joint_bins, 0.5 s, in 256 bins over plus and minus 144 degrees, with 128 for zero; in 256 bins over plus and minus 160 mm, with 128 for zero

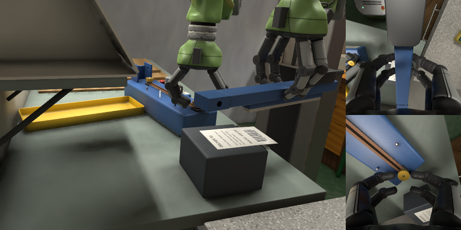R joints -42 53 -3 48 142 115 49, 539 216 73, 6 5 -100, -70 72 0, 28, tips 18 -22 131, 18 22 131, -18 21 130, -18 -21 130. L joints 26 -7 82 39 117 151 1, 483 396 160, 0 0 -100, 1 100 0, 29, tips 19 22 146, 18 -23 146, -18 -23 146, -18 22 146. Torso joints 819. Base. Camera 926 731 292, -50 -79 -35, -85 52 5

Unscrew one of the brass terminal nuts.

128 129 127 128 123 131 181 58 128 128 128 128 128 128 128 128 128 128 128 128 128 128 128 128 128 128 128 29 128 128 128 128 128 128 128 128 128 128 128 128 128 128 128 128
